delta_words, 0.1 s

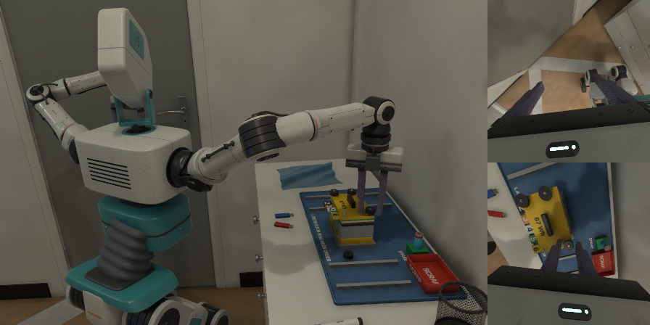R 299 494 885, 0 100 0, 92 0 -39, 34. L -487 453 1522, 0 100 0, 86 0 -52, 128. Base. Camera 610, -2 37 93, 100 6 0

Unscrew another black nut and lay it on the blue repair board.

R right 0 cw 28 L right 0 B500500500
